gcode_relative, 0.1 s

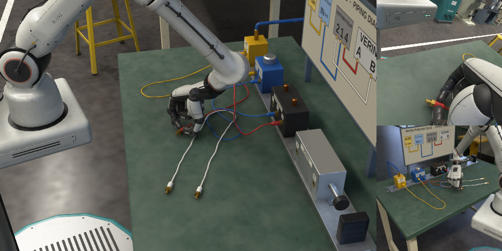R 448 -157 851, -19 -5 -98, -26 97 0, 0, tips 25 51 154, 26 79 156, 9 62 92, -14 58 82, -31 59 74. Base. Camera -41 -1322 1778, 32 75 -58, 91 -42 -4

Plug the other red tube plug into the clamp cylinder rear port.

G91 G1 X1.4 Y-4.6 Z15.7 A-1.1 B0.1 C-3.5 S0.0
M100 (middle) 0.0 1.0 -0.3
M100 (ring) -0.8 0.3 -1.1
